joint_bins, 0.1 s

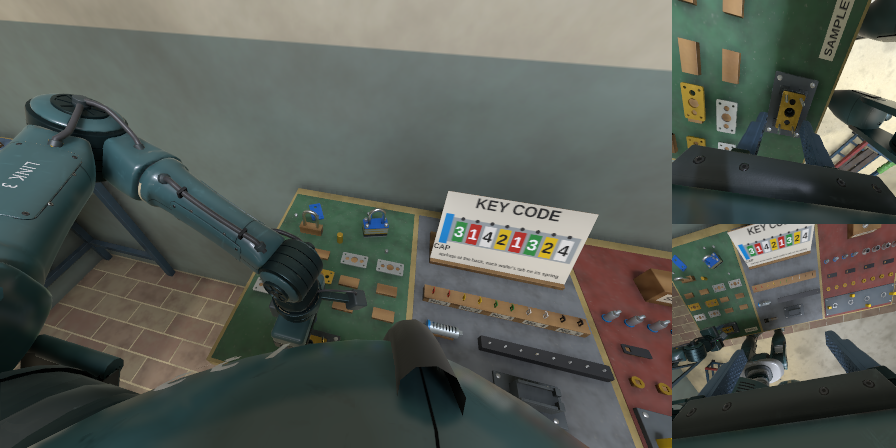R joints 161 46 -121 98 -42 108 -133, 336 -245 1371, 0 0 -100, 0 -100 0, 110. L joints 88 34 -120 134 66 -70 14, 267 116 919, 1 0 -100, -100 1 -1, 46. Torso joints 485. Base. Head 14 48. Camera 106 19 1411, 65 16 -74, 24 -97 0

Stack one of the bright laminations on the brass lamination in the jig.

128 128 128 128 128 128 128 255 133 134 130 122 137 129 113 107 128 128 128 128 128 128
